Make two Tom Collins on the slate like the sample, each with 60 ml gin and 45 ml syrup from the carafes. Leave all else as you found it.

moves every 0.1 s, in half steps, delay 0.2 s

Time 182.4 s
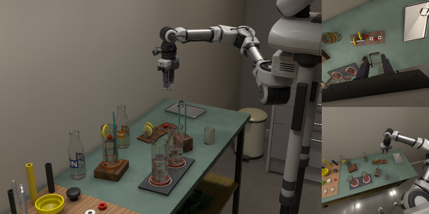C524 R507662671500600500554500584033e591614700

R484500386500496500500
R486500386498496500500e434504477
R490500386e428518477
R496502386498496500500e431512471
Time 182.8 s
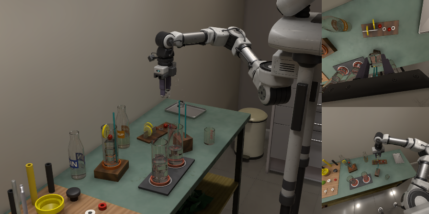C524 R503662647500600501552500585033e579613695

R504504386e439494463
R512506386500496500500e443486459
R520510386500496498500e439504463
R526514391e435520463
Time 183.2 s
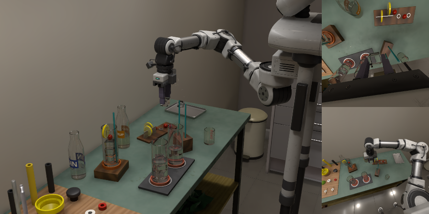C524 R503663624500600500550500586033e565613688

R532518399498496500500e443518463
R534516411e457502463
R529512433500498500500
R519508456
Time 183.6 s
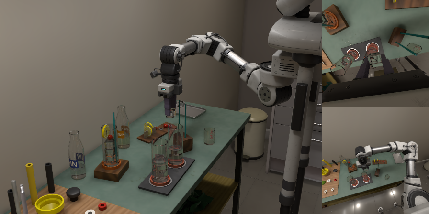C524 R509666603500600500548500588033e554615681

R508504480
hold
hold
hold
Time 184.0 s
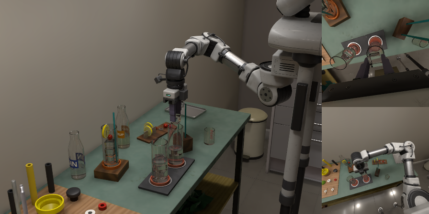C524 R512667597500600500548500588033e551614678

R500508500
R498516500
R498524502
R498526502
